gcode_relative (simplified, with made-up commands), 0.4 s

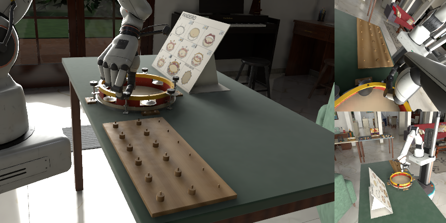R 495 165 56, 0 -1 -100, -85 -53 0, 9, tips 24 45 155, 25 86 157, 9 64 89, -14 61 80, -31 59 72. Base. Camera -70 -664 426, 62 69 -38, 76 -65 6

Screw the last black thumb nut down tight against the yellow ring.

G91 G1 X0.7 Y1.1 Z0.8 A0.1 B0.3 C-27.9 S0.0
